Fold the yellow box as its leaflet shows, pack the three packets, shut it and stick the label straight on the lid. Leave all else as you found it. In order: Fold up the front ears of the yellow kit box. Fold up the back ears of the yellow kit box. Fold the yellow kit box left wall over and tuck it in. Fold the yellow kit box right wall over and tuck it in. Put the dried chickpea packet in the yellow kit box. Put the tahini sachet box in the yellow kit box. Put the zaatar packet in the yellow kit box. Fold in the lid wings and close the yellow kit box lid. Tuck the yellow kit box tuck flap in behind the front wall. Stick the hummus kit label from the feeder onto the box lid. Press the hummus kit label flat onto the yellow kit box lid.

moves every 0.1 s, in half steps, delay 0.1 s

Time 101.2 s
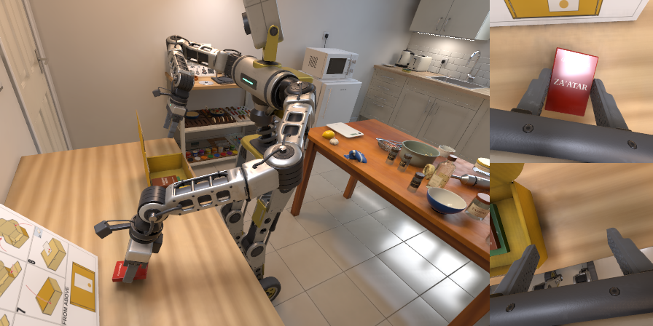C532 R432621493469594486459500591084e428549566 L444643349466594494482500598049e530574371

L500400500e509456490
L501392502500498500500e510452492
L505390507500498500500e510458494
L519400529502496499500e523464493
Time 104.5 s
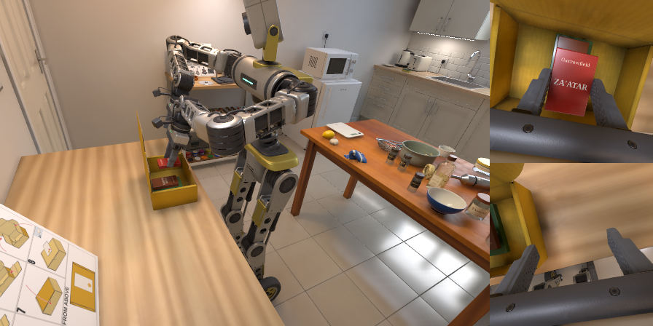C532 R432621493469594486459500591084e428549566 L443629445469594486459500591049e496570390

L490558496
L496550500
L500536500
L502528499
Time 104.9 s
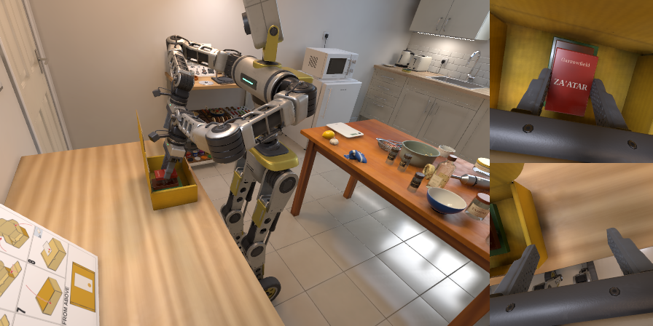C532 R432621493469594486459500591084e428549566 L441639444469594486459500591049e496575392

L500524500500500500515
hold
L500504500
hold
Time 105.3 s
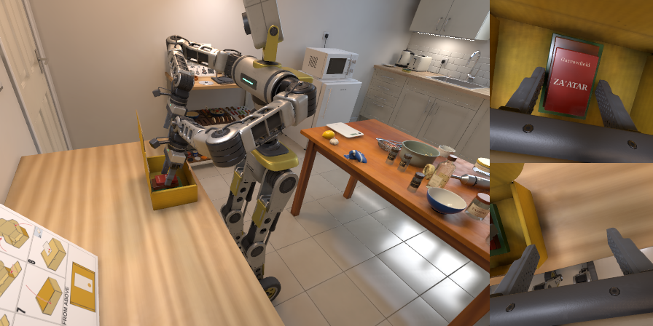C532 R432621493469594486459500591084e428549566 L441645444469594486459500591064e496578392

hold
hold
R489488494500476489497 L500474500
R479476487500450478496 L501450497500500500497e500470489
R474470485497442473497 L510436492504506498500e511460476
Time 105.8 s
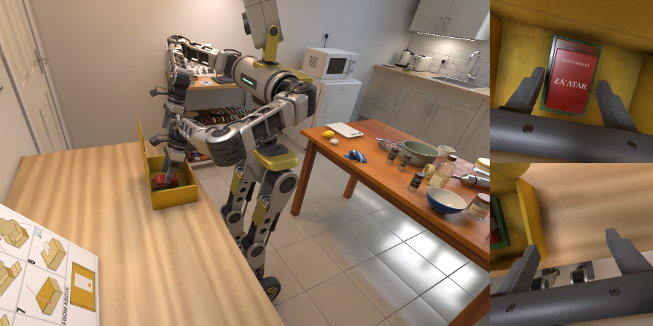C532 R430619492476596483448502585080e429549568 L441641444469594486459500591064e496577392

R476470484497440473500 L521436478507516497497e532460458
R476468484498438475497 L540450457514534492500
R477470486498438475500 L558466441521548487497
R477470486494440476497 L565472434524554485500
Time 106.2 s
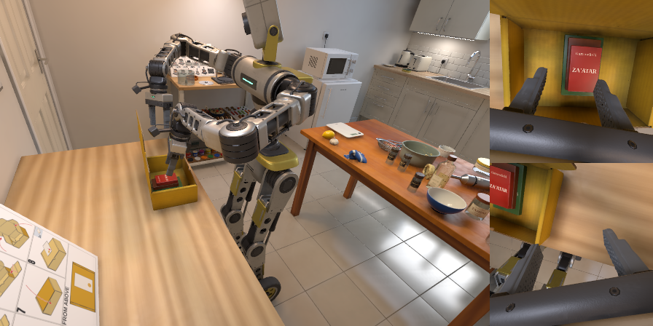C532 R425612488506597477417517554076e431547572 L448629437472596499477494597056e504568383

R474468485487444484500 L567472433524556485497
R473470483471452497497 L567472433524556485500
R470470480454460510500 L566474431524556485497
R469468478447464514497 L560472431524556485500
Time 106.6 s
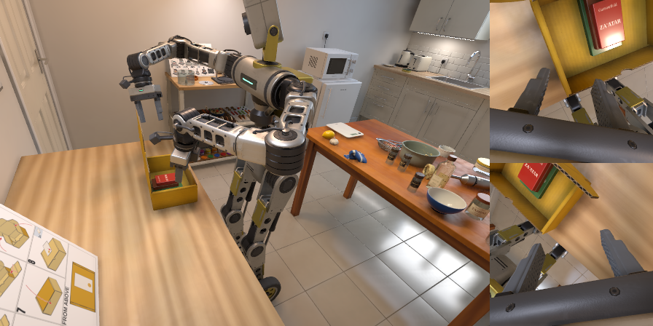C532 R419606485523592468405529514070e429550570 L462622421488596526517476596050e528565370

R469468478445466514500e517518534 L546470433524556490497
R469468478445466514497 L518472438521548509500e526492495
R470464480445466514500 L492472445520536526497
R473466483448466515497 L472470449520530542500
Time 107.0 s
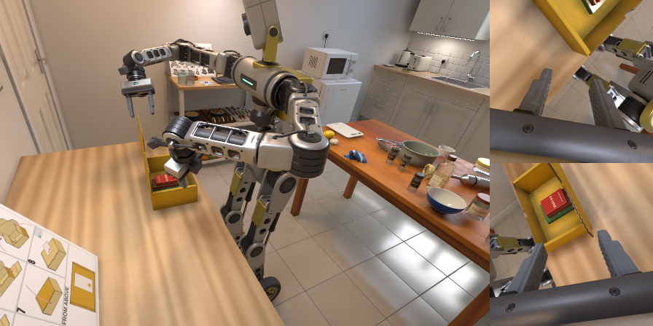C532 R412598480527575439404517478064e432554576 L469615407500590544551462577044e539564367

R477470486452470514500 L460470452521526550497
R486482488471482508497 L449468452522524552500
R496494495491494504500 L441468453522524552497
R500498500498498501497 L439466454522524553500
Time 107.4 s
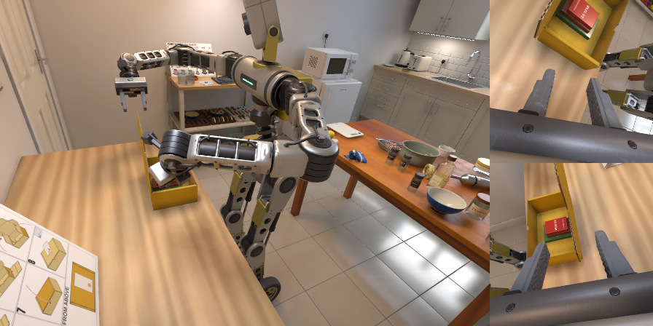C532 R408593477534558426409501459058e432560577 L460608396479577561576474559038e544566367

L445466456522524552497
R500502500500500500497 L454472463517520545500
L466478471512514534497
R500500500500500500497 L482488484508508518500
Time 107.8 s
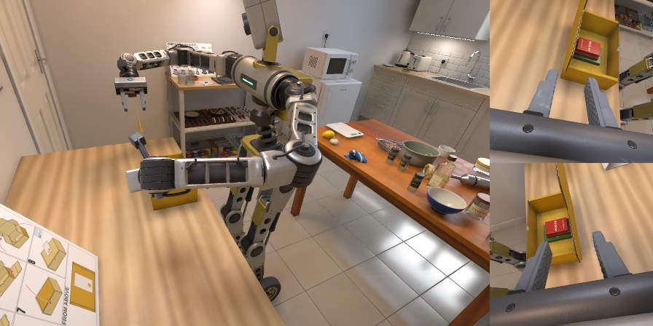C532 R408593477534557425409500459052e432560577 L449602387466556575590497543032e537571369

L494496496502502506497
R500500500500500500497
L501500502500500500497
hold
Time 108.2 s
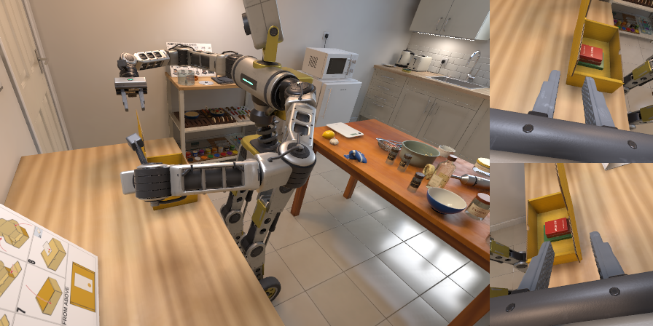C532 R408593477534557425409500459046e432560576 L447600386465553577591500541026e534572370

L500500500500500500497
hold
R502500499 L500500500500500500497
R502502499
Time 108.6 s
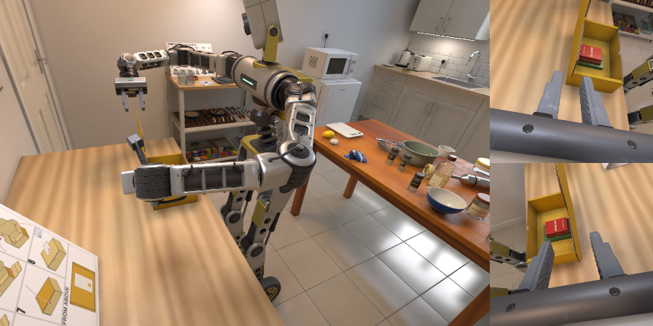C532 R408593477534557425409500459046e432560576 L447600386465552578591500541020e534572370

L500500500500500500497
hold
L500500500499500498497
hold
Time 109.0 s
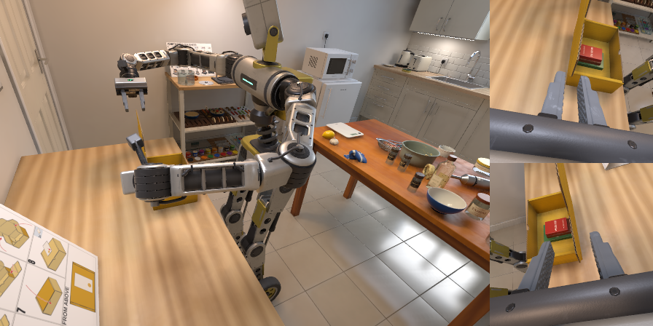C532 R408593477534557425409500459046e432560577 L447600386465552578591500541014e534572370

L500500500500500500497
hold
L500500500500500500497
hold
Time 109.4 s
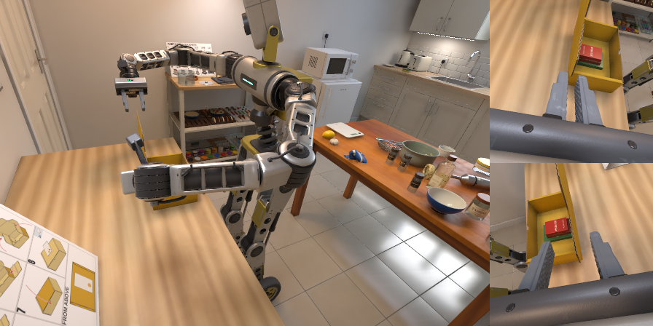C532 R408593477534557425409500459046e432560577 L447600386465553578591500541006e534572370

L500500500500500500497
R505508491 L493510505500500500495
R515520474 L481524512e483506505
R523534456 L472536521e475510508
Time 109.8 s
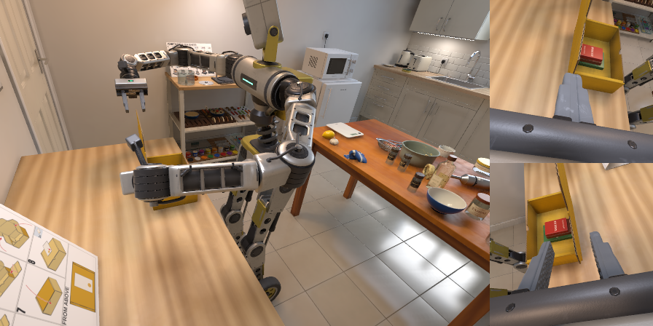C532 R409594476534557425409500459046e432560576 L446602387465553577591500541000e533572370

R527542445 L470540526e476514510
R525542446500500500479 L475538532e484516509
R522536454 L482532536e492514506
R519530462 L487524536
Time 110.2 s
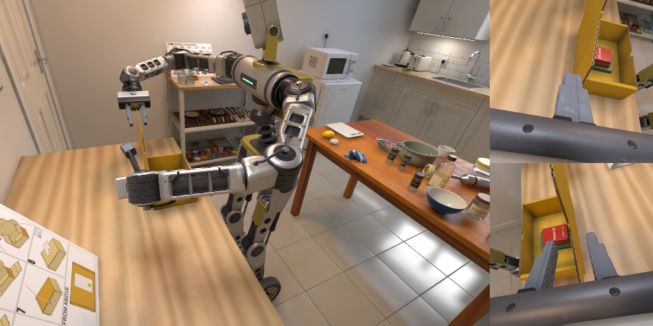C532 R414603464534557426409501459025e429563570 L440610393465553578591500541000e528575372

R517526467 L489520535
R511518476 L494516526
R504508490 L498508512
hold
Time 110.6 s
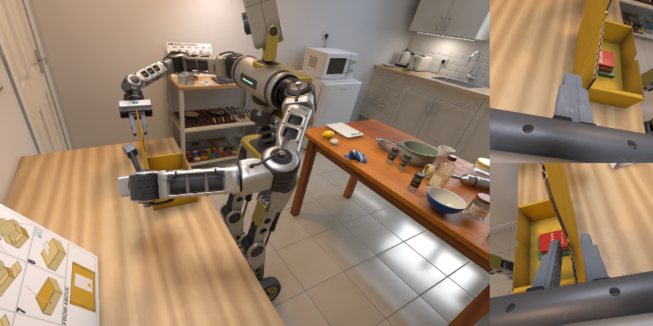C532 R417608458534557426409500459025e427566565 L438614400465553578591500541000e527578373

hold
R500500500500500500476
R500500500
hold
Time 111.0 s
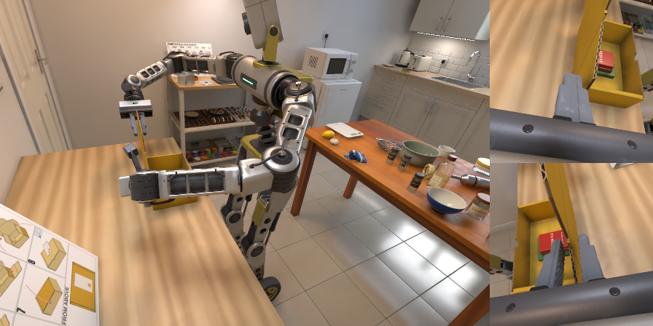C532 R417608458534557425409500459004e427566565 L438614400465553577591500541000e528578373

hold
L509500505
L524500516
L535500527
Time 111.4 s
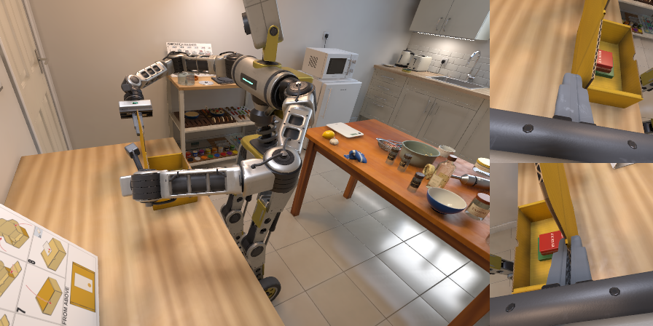C532 R418608458534557426409501459003e427566565 L440614401465553577591500541000e528578372

L534498535
L518498542
L494500544
L481500547500500500540e482500503
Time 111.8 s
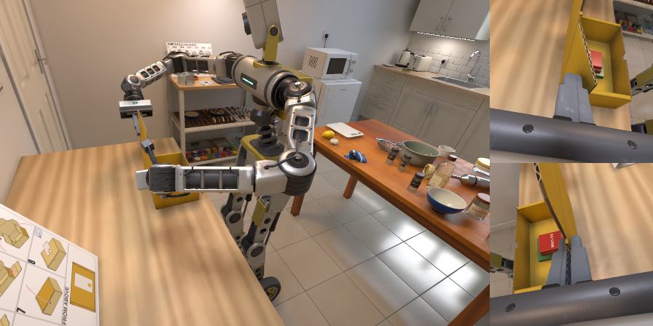C532 R418608458535558426409500457003e427566565 L445614408465553577591500542000e536578370

L479500552500500500540e476498504
L477500553500502500533
L472500547
L466500538501500502465
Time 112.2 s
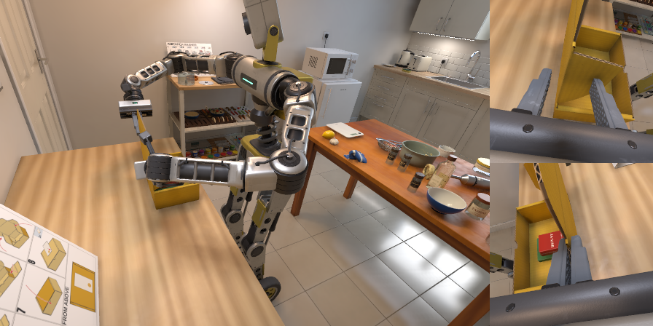C532 R417608458535558426409501458003e427566564 L441614418465554577591500541049e532578371

L463500526
L469500515
hold
hold
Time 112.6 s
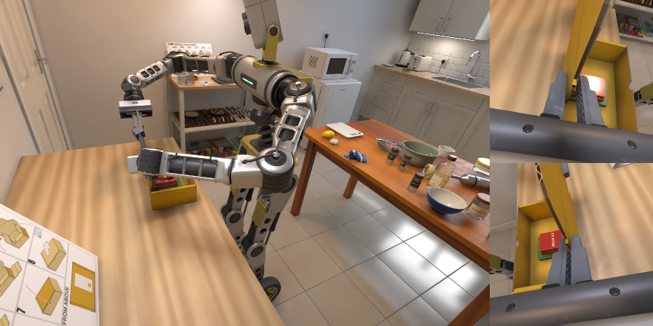C532 R417608458534558425409500459003e427566565 L434614423465553577591500541014e525580374

hold
L499498498500500500486
hold
hold
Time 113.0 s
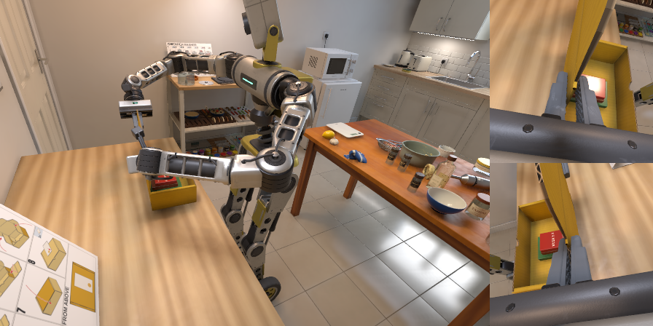C532 R417608458534558425409500459003e427566565 L434614423465553577591500541008e525580374

hold
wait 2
R500500500500500500540 L498500501
R500500500500500500540
R500500500500500500540
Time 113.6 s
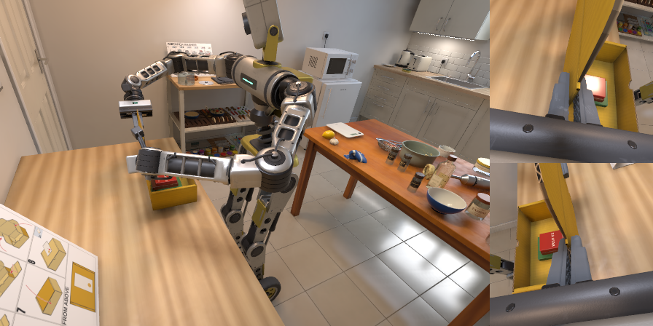C532 R417608458534558426409500459005e427566565 L434614423466553577592500540008e525580374

R500500500500500500540
R500500500500500500535
hold
R499502513
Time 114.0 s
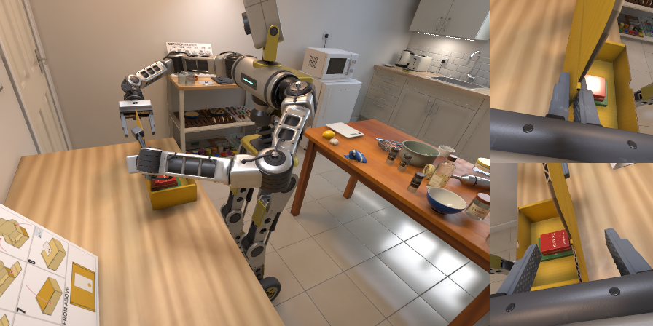C532 R417608458534558426409500459080e427566565 L434614423465553577591500541007e525580374

R500508537497500499500
R501514558495500498500
R501516575494500496500
R512514571494500496500
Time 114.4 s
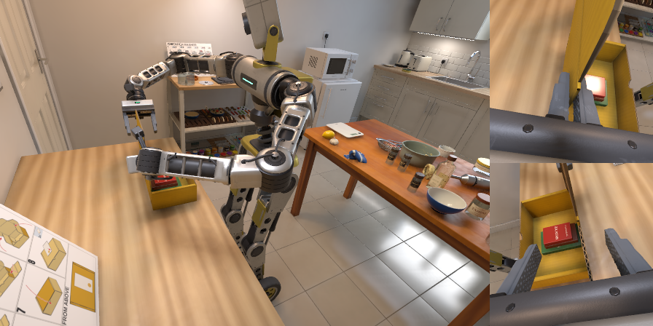C532 R417610465534556424409500459080e430567571 L434614423465553577591500541007e525580374

R526508552
R541502526e521490535
R551502509e514488522
R553500493
